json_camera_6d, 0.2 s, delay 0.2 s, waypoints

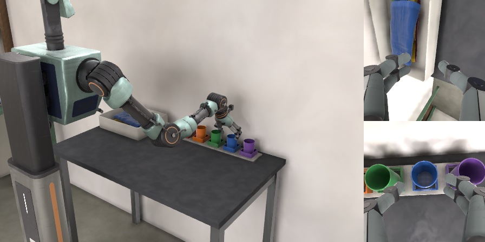R 229 60 1791, 33 62 71, 79 23 -57, 66, tips 0 -42 146, 12 41 147, -12 40 147. L -407 -78 1967, 35 66 67, -52 73 -44, 46, tips 0 32 145, 12 -31 146, -12 -31 147. Base. Camera 844, -1 -92 -38
{"right": {"position": [0.229, 0.060, 1.791], "rotation": [0.512, -0.752, 0.415, 0.793, 0.227, -0.566], "gripper": 0.066, "thumb": [0.000, -0.042, 0.146], "index": [0.012, 0.041, 0.147], "middle": [-0.012, 0.040, 0.147]}, "left": {"position": [-0.407, -0.078, 1.967], "rotation": [0.779, 0.193, -0.596, -0.521, 0.729, -0.445], "gripper": 0.046, "thumb": [0.000, 0.032, 0.145], "index": [0.012, -0.031, 0.146], "middle": [-0.012, -0.031, 0.147]}, "base": [0.000, 0.000, 0.000]}

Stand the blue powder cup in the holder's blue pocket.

{"right": {"position": [0.227, 0.048, 1.780], "rotation": [0.522, -0.746, 0.414, 0.787, 0.234, -0.571], "gripper": 0.078, "thumb": [0.000, -0.050, 0.146], "index": [0.012, 0.049, 0.147], "middle": [-0.012, 0.049, 0.147]}, "left": {"position": [-0.407, -0.078, 1.967], "rotation": [0.779, 0.192, -0.596, -0.521, 0.729, -0.445], "gripper": 0.059, "thumb": [0.000, 0.041, 0.145], "index": [0.012, -0.040, 0.146], "middle": [-0.012, -0.040, 0.147]}, "base": [-0.001, 0.001, 0.000]}
